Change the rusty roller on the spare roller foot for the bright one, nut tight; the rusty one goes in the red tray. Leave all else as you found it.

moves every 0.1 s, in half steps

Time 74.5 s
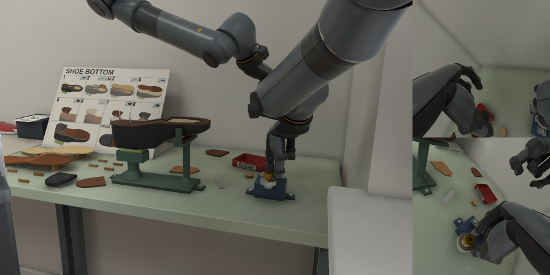C515 R537567435500600500501500600024t515526623i525566624m506566624r487540567e538479331 L540542466500600500416500445026t517483608i527425609m506457575r487460566e437470486

R428498508i500501500m500501500
R425498489t505504500
R442496477t509511499
R488500464 L496500503
R524502463t500501500
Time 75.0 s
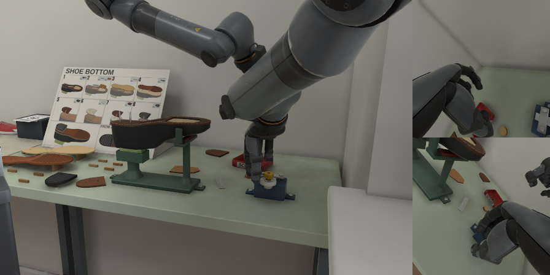C515 R527566430500600500502500600022t518528623i525567624m506567624r487540567e532483325 L539541467500600500416500445026t517483608i527425609m506457575r487460566e437470486

R556502475
R575500491 L504500497
R581502507m500493498
R555504524m500493498
R511502534i499494500m500498500e511498538 L504500497
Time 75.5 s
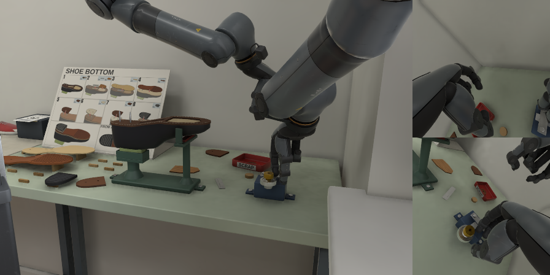C515 R541567432499600500501500600023t517527624i525567624m506566624r487540567e539477327 L540542467500600500416500445026t517483608i527425609m506457575r487460566e437470486

R476498533i500498500
R461498508m500501500
R458498482m500501500
R470500479i500501500 L498498499
Rt503502500
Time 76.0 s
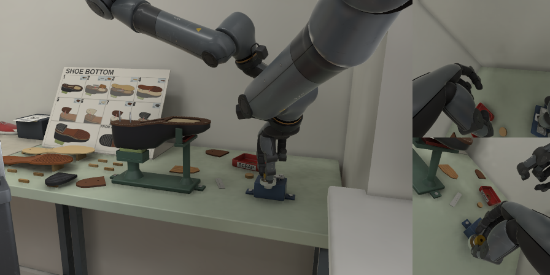C515 R533566432500600500502500600023t516526624i525566625m506567624r487540567e536480327 L540541466500600500416500445026t517483608i527425609m506457575r487460566e437470486

hold
Rt500503500i500497500m500498500
Rt500505500i500495500m500495500
Rt500505500
R499500497t500500499i500495500m500495500
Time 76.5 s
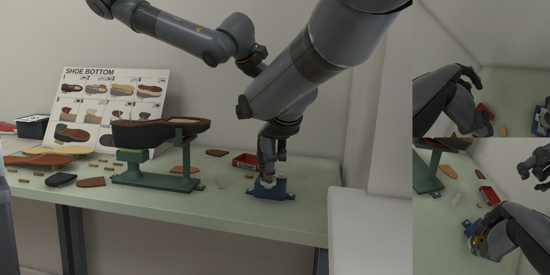C515 R533566432500600500501500600018t517528624i525562625m506564625r487540567e536480327 L540542467500600500416500445026t517483608i527425609m506457575r487460566e437470486

Ri500495500m500500499 L500500500
Rt500500499i500495500m500500499
Rt501508499i500496499m500494498
Rt502519495i499492497m500490497r500500498
Rt501515496i500494497m500492497r500500497
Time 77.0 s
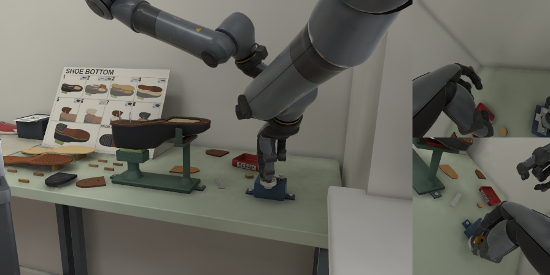C515 R533566432500600500501500600014t517530623i525560625m506561624r487540566e536480327 L540542467500600500416500445026t517483608i527425609m506457575r487460566e437470486

Rt501515496i499491497m500493498
Rt501515496m500492497r500500497
Rt501516495r500500497
Rt502517495i499491497m500491497
R500500500500502500500t502518494m500491496r500501498
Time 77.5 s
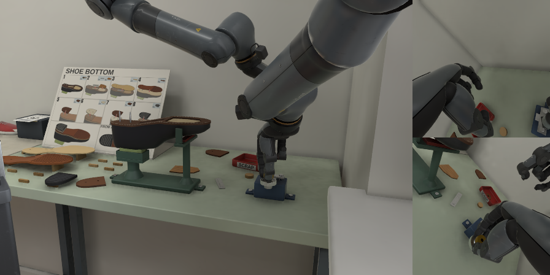C515 R533566432500600500502500600012t517531623i525558625m506561624r487540562e536480327 L540542467500600500416500445026t517483608i527425609m506457575r487460566e437470486

R500500500500514500500t502519494m500490496
R499500502500528500500t502520493i499490496r500501498
R499500502500536500500t502521493
R499500502498536499500t503522492m500489495
R500500500498536499500t505523492i499490496m500488495
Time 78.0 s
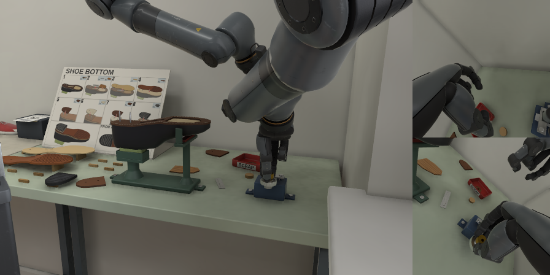C515 R533566432499600500528501596012t514531623i524557624m506562624r487542559e525487324 L540542467500600500416500445026t517483608i527425609m506457575r487460566e437470486

R500500500501536498500t506524491m500487494
R500500500501536498500t506525491i499490496
R500500500500536500500t507526490i499489496m500486494
R500500500500528500500t507527490m500485493
R501500498500518500500t508528489
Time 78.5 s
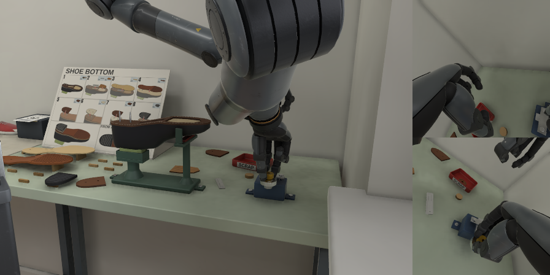C515 R533566433499600501555500583009t518533623i524555624m506562625r487542559e512494325 L540542467500600500416500445026t517483608i527425609m506457575r487460566e437470486

R502500496498512499500t504528488i499489495m500482491
R502500496498512499500
R504500497500512500500t503529487i499488495m500480490
R504500497500512500500
Rt504531486m500479490r500500499
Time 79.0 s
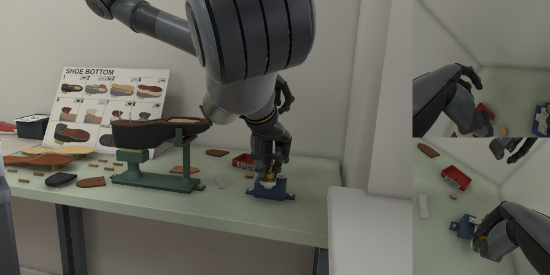C515 R533566433499600501564500577007t518534623i524552623m506563625r487542559e507496326 L540542467500600500416500445026t517483608i527425609m506457575r487460566e437470486

hold
Rt501529486m500476488
hold
Rt499522491i500494498m500481491
R505498494t499508497i500498499m500493497
R505494494t500499500i500501500m500501500
R505490494t500499500
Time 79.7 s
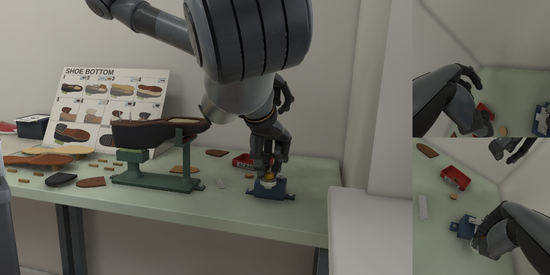C515 R532566433499600500564500577005t522537622i524552623m506564625r487541559e507496327 L540542467500600500416500445026t517483608i527425609m506457575r487460566e437470486

R504486495t500498500i500501500m500501500
R504486495498492499500i500501499m500501499e519492491
R505492494498484499500t499494500i501507500m500504499r500500501e530488488
R504496495500474500500t497489501i501516501m500507499r500499504
R504496495500466500500t496490501i502518501m500505500r500499506
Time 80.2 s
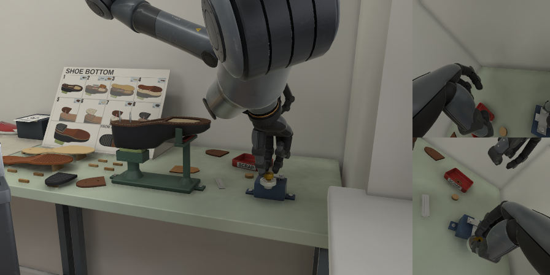C515 R533564432500600500558500581014t521532622i525558623m506568625r487541559e512494324 L540542467500600500416500445026t517483608i527425609m506457575r487460566e437470486

R501496498500462500500i501513501m500502500r500499506
R501496498500460500500t498497501i500503501 L497500501
R501494498500460500500r500500502
R503492499499462502500t499499500r500500501
R503494499499464502500r500500501
